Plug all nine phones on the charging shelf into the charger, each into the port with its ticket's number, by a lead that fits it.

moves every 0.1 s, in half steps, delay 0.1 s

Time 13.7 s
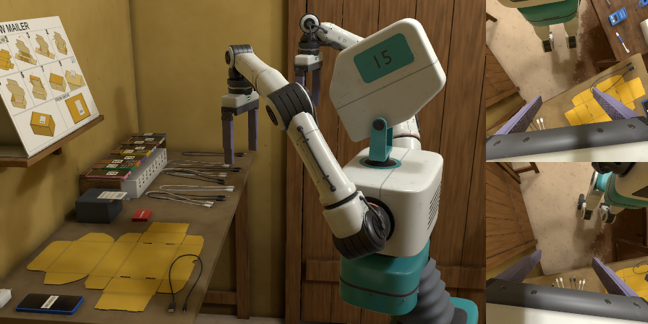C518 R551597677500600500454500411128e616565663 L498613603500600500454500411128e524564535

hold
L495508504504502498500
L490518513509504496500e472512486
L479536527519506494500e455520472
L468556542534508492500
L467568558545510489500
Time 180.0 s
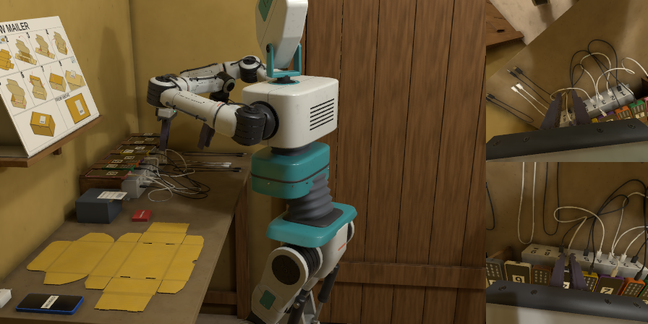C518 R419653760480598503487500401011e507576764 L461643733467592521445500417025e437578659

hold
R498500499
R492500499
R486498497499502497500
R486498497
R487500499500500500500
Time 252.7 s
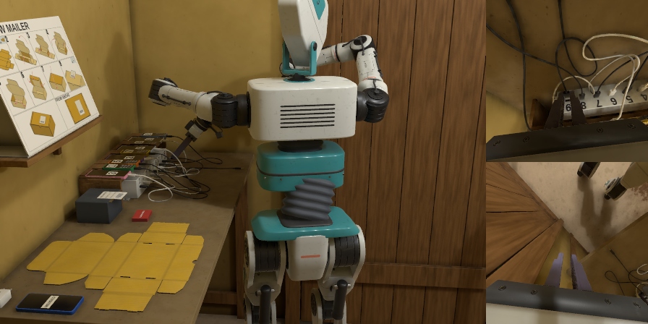C518 R538643793490598516415500447020e610558751 L426669784435576508487500401015e428590723

L486500503501500502500
L481500504
L483502503
L488500502501500502500
L489500501
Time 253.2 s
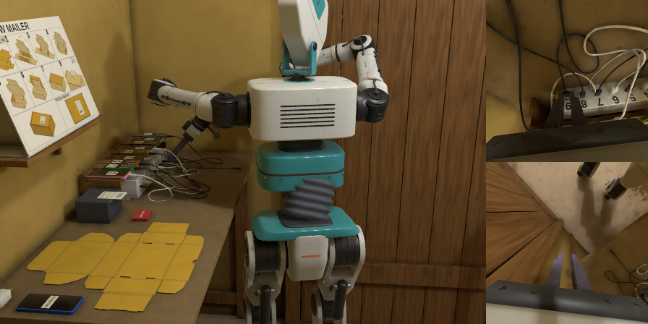C518 R537643793490598516415500447020e610558751 L423669785434575508488500401015e427590722

L487500501
L485500502499500503500
L487502501
L488502500
hold
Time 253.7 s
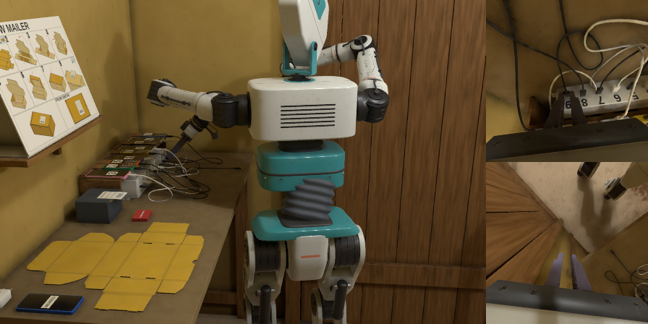C518 R538643793490598516415500447020e610558751 L421669785434574509487500401015e427590722

hold
L481502499500498504500
L472502500501498506500
L468502500
L468502500501498506500
L469500499
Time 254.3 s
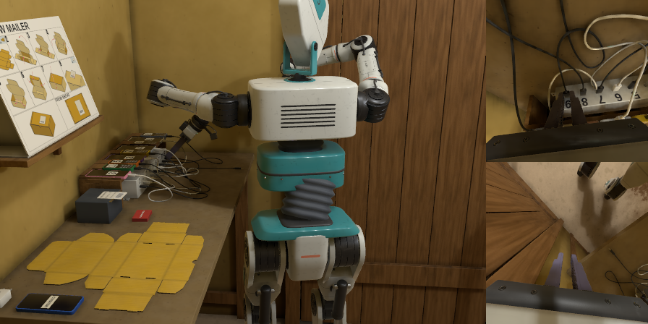C518 R538643793490598516415500447020e610558751 L420669785433574509487500401015e426590721

hold
L469502499
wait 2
L483500498499498503500
L497500499500498500510
L499500498500498500500
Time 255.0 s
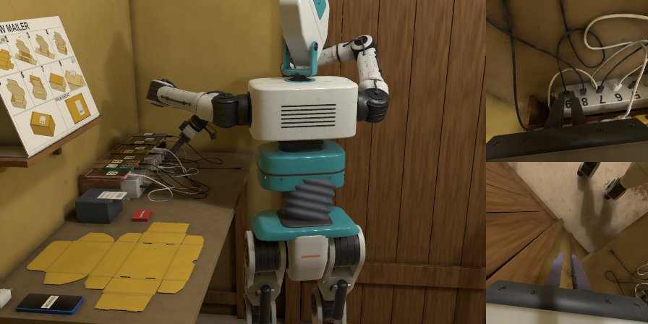C518 R538643793490598516415500447020e610558751 L420669785434575509487500401015e426590721

L499500498
hold
L504498500
L520480498e505486504
L537458497e508476507
